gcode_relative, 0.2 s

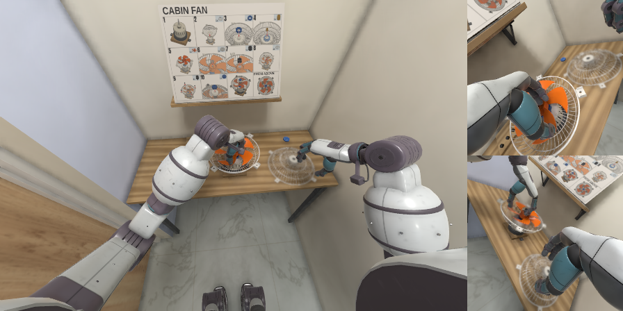R 469 -343 227, 14 0 -99, 86 50 12, 60, tips 21 18 153, 34 98 154, 9 99 155. L 582 -52 185, 0 0 -100, -86 51 0, 58, tips 21 -18 153, 34 -97 155, 12 -97 154. Base. Head -5 51. Camera 141 -8 731, 62 -6 -78, -9 -100 0

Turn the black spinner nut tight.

T2 G91 G1 X4.2 Y15.5 Z0.2 A0.0 B0.0 C0.0 S55.7
